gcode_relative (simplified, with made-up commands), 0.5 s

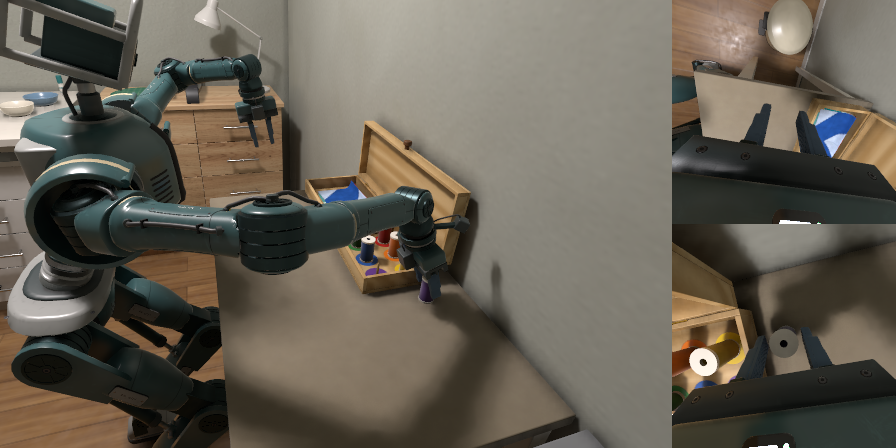R 635 -289 841, 34 0 -94, 1 -100 1, 47. L 386 301 968, 17 0 -98, 98 0 17, 36. Base. Camera 230 -833 1354, 29 81 -51, 95 -30 5

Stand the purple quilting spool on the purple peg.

T1 G91 G1 X0.0 Y0.0 Z0.0 A0.0 B0.0 C0.0 S33.6
